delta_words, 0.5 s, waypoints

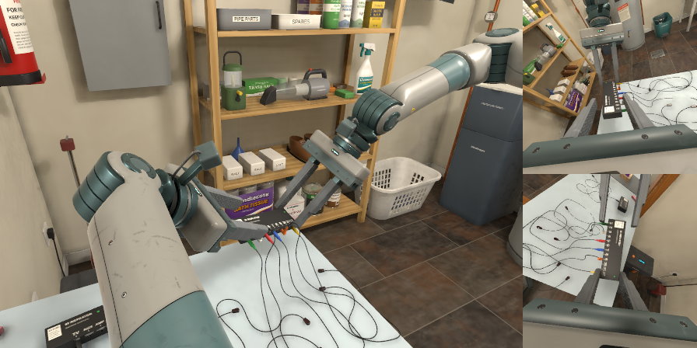R 64 376 566, -61 77 -18, -61 -31 73, 44. L -21 327 478, 50 57 65, 61 31 -73, 62. Camera 1293, 1 45 89, 100 -2 0

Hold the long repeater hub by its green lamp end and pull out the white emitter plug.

R right 7 up 14 near 17 tipaway 9 cw 15 tipright 7 close 10 L left 5 up 8 near 9 tipnear 9 ccw 23 tipright 9
